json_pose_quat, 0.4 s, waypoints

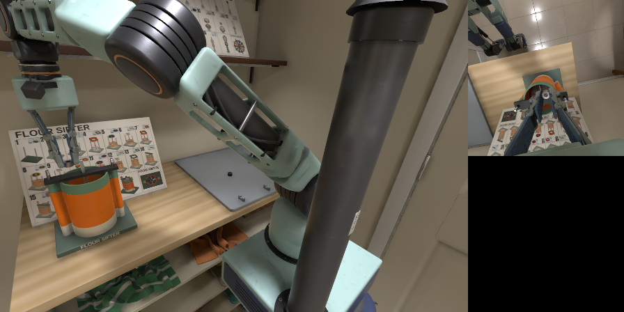R 451 377 264, 0 -1 -100, -4 100 -1, 16. Base. Camera -167 374 499, 70 -59 -40, -63 -78 6
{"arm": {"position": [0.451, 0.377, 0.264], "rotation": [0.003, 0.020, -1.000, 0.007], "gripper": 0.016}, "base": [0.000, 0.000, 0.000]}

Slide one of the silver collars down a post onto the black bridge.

{"arm": {"position": [0.491, 0.421, 0.258], "rotation": [-0.001, 0.079, -0.997, 0.000], "gripper": 0.000}}
